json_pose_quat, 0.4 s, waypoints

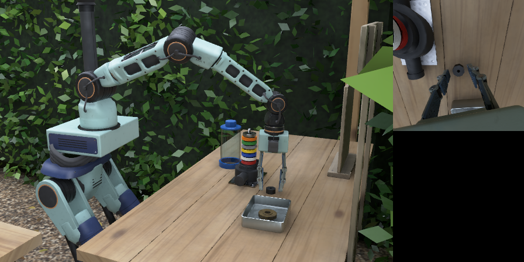R 637 88 792, -1 0 -100, 98 18 -1, 52. Base. Camera 877 -1241 1344, -34 90 -26, 93 35 -1
{"arm": {"position": [0.637, 0.088, 0.792], "rotation": [0.005, -0.642, -0.767, 0.006], "gripper": 0.052}, "base": [0.000, 0.000, 0.000]}

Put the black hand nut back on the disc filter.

{"arm": {"position": [0.637, 0.088, 0.785], "rotation": [0.004, -0.642, -0.767, 0.005]}}
